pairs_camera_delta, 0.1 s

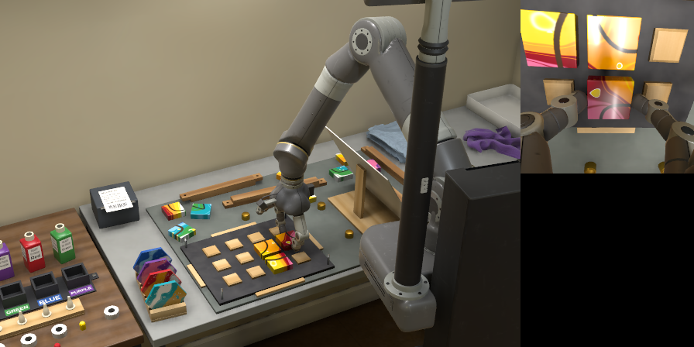R 81 170 2218, -1 83 56, -44 -50 74, 54, tips 0 -37 176, 30 125 157, 0 41 180, -30 125 157. Base. Camera 1363, -1 -85 -52

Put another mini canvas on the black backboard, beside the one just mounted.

position x=+1 y=-7 z=-3 grip=+9 thumb thumb_x=+0 thumb_y=-7 thumb_z=+0 index index_x=+0 index_y=+0 index_z=+0 middle middle_x=+0 middle_y=+6 middle_z=-1 ring ring_x=+0 ring_y=+0 ring_z=+0
